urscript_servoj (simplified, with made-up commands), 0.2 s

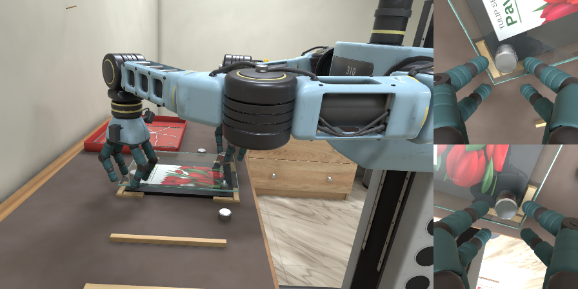R joints 72 40 -74 127 82 -101 156, 347 -96 816, 0 0 -100, 32 -95 0, 35, tips 19 -26 131, 19 26 131, -19 26 131, -19 -26 131. L joints 87 13 -85 60 -95 92 -155, 573 66 815, 0 0 -100, -93 37 0, 37, tips 18 26 131, 19 -26 131, -19 -26 131, -19 26 131. Torso joints 555. Base. Camera 410 653 1118, -3 -94 -35, -100 1 7
right: servoj([1.2638, 0.6967, -1.2983, 2.2233, 1.4274, -1.7680, 2.7260])
right: rq_move(175)
right: set_thumb([0.019, -0.026, 0.131])
right: set_index([0.019, 0.026, 0.131])
right: set_middle([-0.019, 0.026, 0.131])
right: set_ring([-0.019, -0.026, 0.131])
left: servoj([1.5121, 0.2238, -1.4860, 1.0511, -1.6612, 1.6041, -2.7003])
left: rq_move(171)
left: set_thumb([0.018, 0.026, 0.131])
left: set_index([0.019, -0.026, 0.131])
left: set_middle([-0.019, -0.026, 0.131])
left: set_ring([-0.019, 0.026, 0.131])
set_torso([0.555])
set_base([0.000, 0.000, 0.0000])

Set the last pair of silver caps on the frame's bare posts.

right: servoj([1.3001, 0.6938, -1.2644, 2.2231, 1.4770, -1.8022, 2.6619])
right: set_thumb([0.019, -0.025, 0.131])
right: set_ring([-0.019, -0.027, 0.131])
left: servoj([1.5416, 0.2523, -1.4695, 1.1041, -1.6432, 1.6428, -2.6238])
left: rq_move(172)
left: set_middle([-0.019, -0.025, 0.130])
left: set_ring([-0.019, 0.027, 0.131])
set_base([0.000, 0.000, 0.0002])
